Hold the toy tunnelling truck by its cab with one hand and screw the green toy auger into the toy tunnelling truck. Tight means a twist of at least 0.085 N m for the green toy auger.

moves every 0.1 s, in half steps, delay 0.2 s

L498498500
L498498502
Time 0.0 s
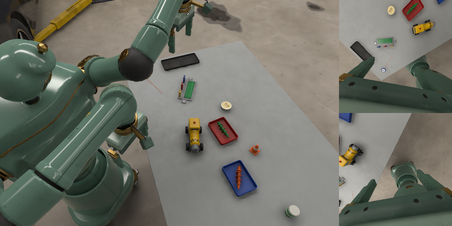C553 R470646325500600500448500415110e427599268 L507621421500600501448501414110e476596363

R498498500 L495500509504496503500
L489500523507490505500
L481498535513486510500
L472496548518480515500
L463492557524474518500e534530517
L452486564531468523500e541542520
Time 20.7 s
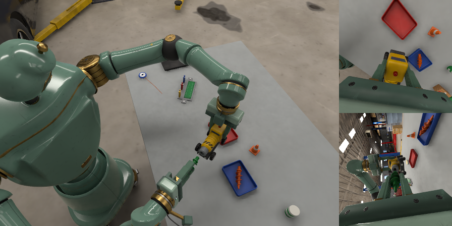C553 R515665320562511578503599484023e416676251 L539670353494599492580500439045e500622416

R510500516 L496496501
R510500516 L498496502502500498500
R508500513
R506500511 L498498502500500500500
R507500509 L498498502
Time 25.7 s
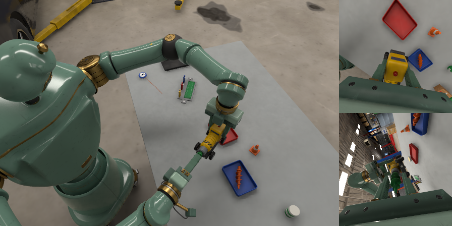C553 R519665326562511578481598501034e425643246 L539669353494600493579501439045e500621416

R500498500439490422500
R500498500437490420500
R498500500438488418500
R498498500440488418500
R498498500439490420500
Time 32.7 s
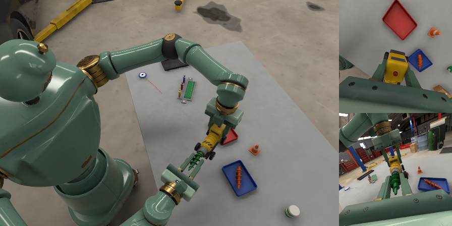C553 R520666327560509579577519439024e424655248 L539669353494600494579501439045e500621416

R500498502562508584500
R498498502562508584500
R498498502564508584500
R498498502559508578500e504486503
R500498502537504548500
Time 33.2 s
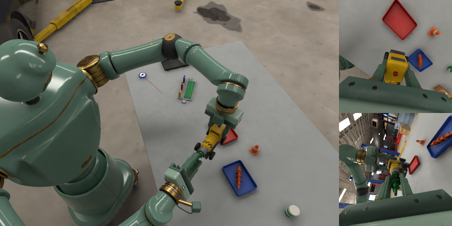C553 R520666327561509579523593472024e425648247 L539669353494600494579501439045e500621416

R500498502514502516500
hold
hold
R498498500500500498510
hold
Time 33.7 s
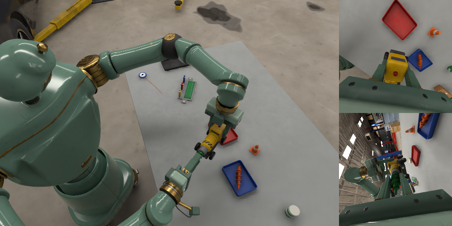C553 R520666327561509579493600494024e426646248 L539669353494600494579501439045e500621416

hold
hold
R498498502495500495500
R498498502473496464500
R498498500450492432500
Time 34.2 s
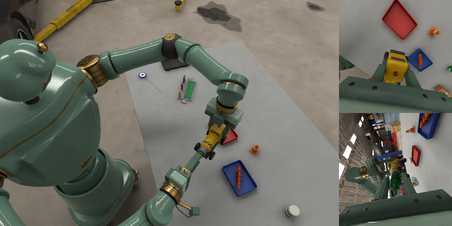C553 R520666327561508579494600494034e426647248 L539669353494600493579501439045e500621416

R498500500438492418500
R498498500436492416500
R498498500436492416500
R498498500438492416500
R498498502438492416500
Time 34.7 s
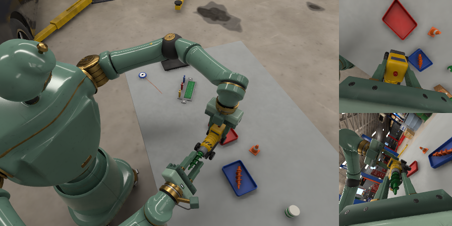C553 R520666327561509579555567451034e425651248 L539669353494600493579501439045e500621416

R500498502438492418500
R498500502436492416500
R498500500436492416500
R498498500436492416500
R498498500438492418500
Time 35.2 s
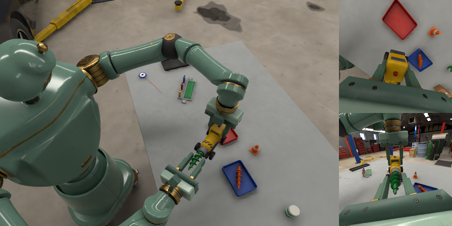C553 R520666327561508579578473443034e424657248 L539669353494600493579501439045e500621416

R498498500438492416500
R498498500438492416500
R498498500438492416500
R498498502438492416500
R500500500436492416500
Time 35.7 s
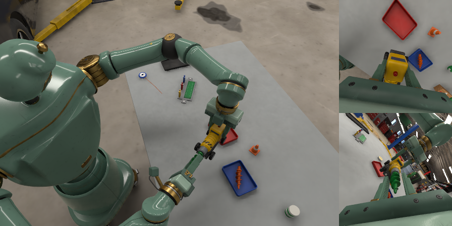C553 R520666327561508579528405489034e422664250 L539669353494600493579501439045e500621416

R500500500436492416500
R498498502436492416500
R498498502436492416500
R498498500438492416500
R498500500438492414500
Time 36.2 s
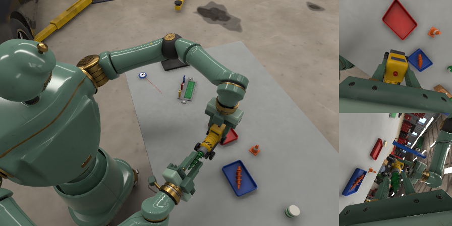C553 R520666327561509579451425546034e422670253 L539669353494600493579501439045e500621416

R498498500438492416500
R500498502436492416500
R500498502436492416500
R498498500438492416500
R498498500436492416500
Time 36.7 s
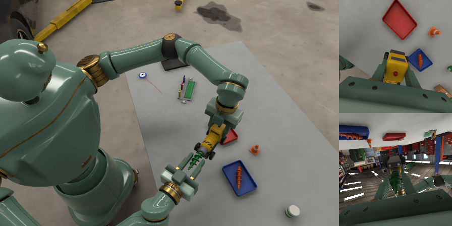C553 R520666327561508579421517559034e421674255 L539669353494600493579501439045e500621416

R498498502436492416500
R498498502436492416500
R498498500436492416500
R500500500436492416500
R500500500441492422500
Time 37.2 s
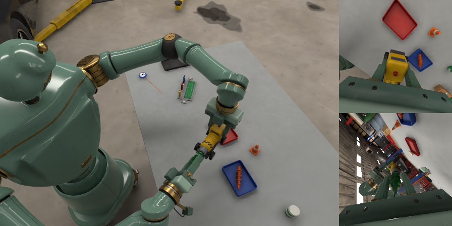C553 R520666327561508579466592517034e421676257 L539669353494600493579501439045e500621416

R498498500463494452500
R498498500487498482500
hold
R498498502500500500495
hold
